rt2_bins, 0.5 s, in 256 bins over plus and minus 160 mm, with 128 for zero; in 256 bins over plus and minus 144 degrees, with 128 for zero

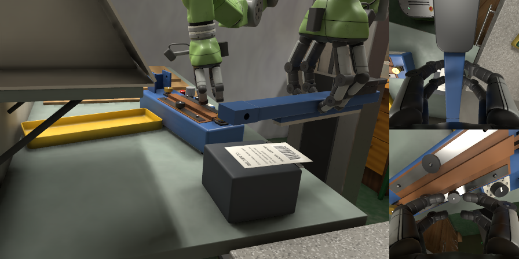R 478 91 74, -15 8 -99, -46 -89 0, 30, tips 18 -23 130, 18 23 130, -18 19 129, -18 -19 130. L 483 396 160, 0 0 -100, 1 100 0, 29, tips 19 22 146, 18 -23 146, -18 -23 146, -18 22 146. Base. Camera 926 731 292, -50 -79 -35, -85 52 5

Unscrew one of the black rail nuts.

0 141 134 128 128 128 72 199 128 128 129 128 127 129 128 129 129 128 128 128 128 128 128 128 128 128 226 128 128 128 128 128 128 128 128 128 128 128 128 128 128 128
